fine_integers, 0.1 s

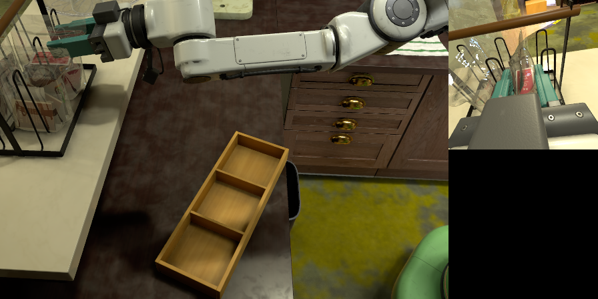R 904 701 1216, 75 64 -19, 65 -76 0, 37. Camera 321 962 1605, 43 -50 -75, -76 -65 1
90424,70088,121570,-20014,-7395,-16495,3703

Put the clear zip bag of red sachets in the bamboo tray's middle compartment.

90472,70087,121548,-20004,-7410,-16515,3403
